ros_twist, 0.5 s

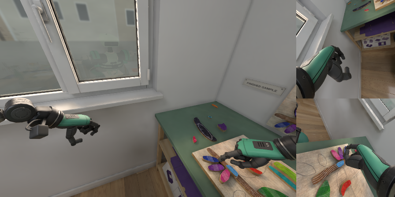R 383 -335 883, 0 1 -100, 52 85 1, 0, tips 33 78 95, 28 110 121, 5 40 64, -10 37 59, -22 37 55. L 437 270 945, -1 0 -100, -77 64 1, 17, tips 17 -25 106, 17 -69 108, 6 -43 74, -10 -40 66, -21 -39 60. Base. Camera 167 3 1289, 88 4 -48, 4 -100 -1

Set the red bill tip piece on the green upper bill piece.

right_twist: {linear: {x: 0.000, y: 0.000, z: 0.000}, angular: {x: 0.00, y: 0.00, z: 0.00}}
right_gripper: {position: 0.053}
right_thumb: {thumb_x: -0.026, thumb_y: -0.159, thumb_z: 0.063}
right_index: {index_x: -0.022, index_y: -0.009, index_z: 0.006}
right_middle: {middle_x: 0.002, middle_y: 0.004, middle_z: 0.017}
right_ring: {ring_x: 0.000, ring_y: 0.004, ring_z: 0.013}
right_little: {little_x: 0.001, little_y: 0.002, little_z: 0.005}
left_twist: {linear: {x: 0.000, y: 0.000, z: 0.000}, angular: {x: 0.00, y: 0.00, z: 0.00}}
left_gripper: {position: 0.017}
left_thumb: {thumb_x: 0.000, thumb_y: 0.000, thumb_z: 0.000}
left_index: {index_x: 0.000, index_y: 0.000, index_z: 0.000}
left_middle: {middle_x: 0.000, middle_y: 0.000, middle_z: 0.000}
left_ring: {ring_x: 0.000, ring_y: 0.000, ring_z: 0.000}
left_little: {little_x: 0.000, little_y: 0.000, little_z: 0.000}
cmd_vel: {linear: {x: 0.000, y: 0.000}, angular: {z: 0.000}}
